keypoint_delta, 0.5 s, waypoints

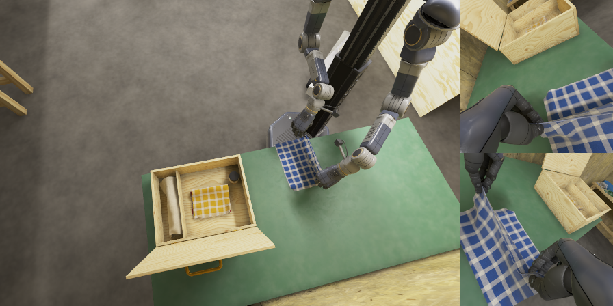R 356 1097 566, 13 99 -2, -72 8 -69, 0, tips 15 43 123, 21 56 125, 5 54 125, -12 50 121, -28 52 110. L 409 1099 338, 3 99 13, 89 -9 45, 0, tips 12 -41 125, 17 -51 126, 4 -50 126, -13 -47 122, -28 -49 109. Base. Camera 2060, 0 92 39, 100 0 0

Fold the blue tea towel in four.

R456529483519495516518499517t503516493i499488495m500496498r500501500l500502500 L453529486524495510524499510t506477490i502515494m501507496r500500500l500499501 B500500500
